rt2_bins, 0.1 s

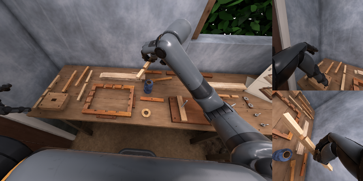R 585 -40 242, 37 -18 -91, 43 90 0, 11, tips 16 33 123, 25 60 125, 6 61 124, -14 42 56. L 291 490 250, 74 -15 -66, -53 -73 -42, 96, tips 17 13 122, 29 -106 123, 6 -107 125, -13 -40 67. Base. Head 4 54. Camera 123 5 583, 59 4 -81, 7 -100 0

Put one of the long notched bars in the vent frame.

0 125 141 128 128 128 151 255 128 128 128 128 128 128 128 128 128 128 128 128 128 128 128 128 128 128 0 128 128 128 128 128 128 128 128 128 128 128 128 128 128 128 128 128
